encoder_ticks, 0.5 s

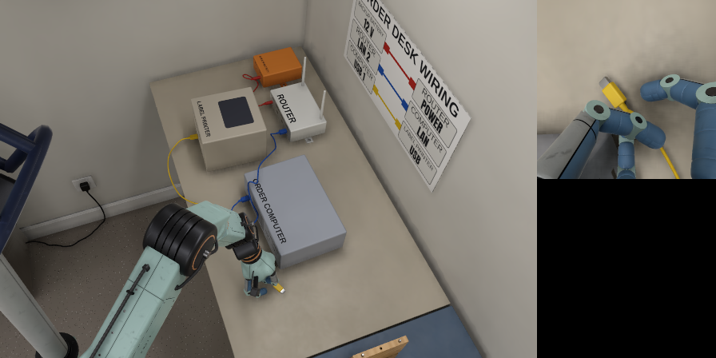R joints -41 52 97 -51 39 -46, 443 261 9, 27 -33 -90, -59 69 -43, 35, tips 0 28 103, 21 12 133, -21 12 133. Torso joints 304. Base. Camera 250 -217 1308, 19 52 -83, 94 -34 1
1586,2637,3157,1468,2487,1523,35,0,28,103,21,12,133,-21,12,133,304,0,0,2048

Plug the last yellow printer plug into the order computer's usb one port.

1597,2650,3115,1523,2506,1490,35,0,28,102,21,12,133,-22,13,133,303,0,0,2048
